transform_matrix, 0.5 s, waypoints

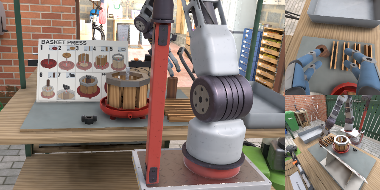R 841 -11 179, 10 -53 -84, -99 -16 -2, 61, tips 18 -39 146, 18 39 146, -18 39 146, -18 -39 146. Base. Camera -410 334 472, 94 -16 -31, -16 -99 5
matrix: 0.123 -0.988 0.098 0.841 -0.834 -0.156 -0.529 -0.011 0.537 -0.016 -0.843 0.179; gripper: 0.061; thumb: 0.018 -0.039 0.146; index: 0.018 0.039 0.146; middle: -0.018 0.039 0.146; ring: -0.018 -0.039 0.146
base: 0.000 0.000 0.000

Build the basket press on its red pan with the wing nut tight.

matrix: 0.135 -0.985 0.110 0.892 -0.775 -0.174 -0.608 -0.034 0.617 -0.003 -0.787 0.169
base: 0.000 0.001 0.000
